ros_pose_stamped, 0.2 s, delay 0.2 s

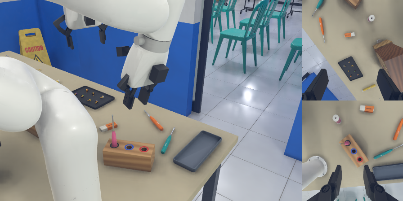R 300 -311 223, -4 29 -96, 96 -24 -11, 42. L 382 -64 307, 2 -8 -100, -85 53 -6, 89. Camera -196 -678 549, 74 48 -48, 55 -83 1
right_pose: {position: {x: 0.3004, y: -0.3105, z: 0.2235}, orientation: {x: -0.786, y: -0.602, z: -0.072, w: 0.126}}
right_gripper: {position: 0.0423}
left_pose: {position: {x: 0.3816, y: -0.0642, z: 0.3065}, orientation: {x: 0.485, y: -0.874, z: 0.041, w: 0.012}}
left_gripper: {position: 0.0890}

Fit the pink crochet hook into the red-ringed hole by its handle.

right_pose: {position: {x: 0.2887, y: -0.2916, z: 0.1969}, orientation: {x: -0.635, y: -0.750, z: -0.109, w: 0.148}}
left_pose: {position: {x: 0.3816, y: -0.0642, z: 0.3066}, orientation: {x: 0.485, y: -0.874, z: 0.041, w: 0.012}}
